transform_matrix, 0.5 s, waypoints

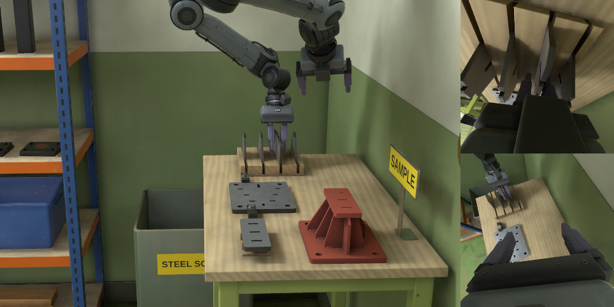R 467 -79 312, 23 64 -74, 97 -23 10, 94. L 398 260 64, 0 -34 -94, 100 0 0, 25. Base. Camera 171 -1547 594, 4 96 -29, 100 -5 0
right matrix: 0.105 0.969 0.225 0.467 0.735 -0.229 0.639 -0.079 0.670 0.098 -0.736 0.312; gripper: 0.094
left matrix: -0.003 1.000 0.001 0.398 0.939 0.003 -0.344 0.260 -0.344 0.000 -0.939 0.064; gripper: 0.025
base: 0.000 0.000 0.000

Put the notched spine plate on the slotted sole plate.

left matrix: -0.010 1.000 0.003 0.398 0.939 0.010 -0.345 0.261 -0.345 0.000 -0.939 0.064; gripper: 0.000
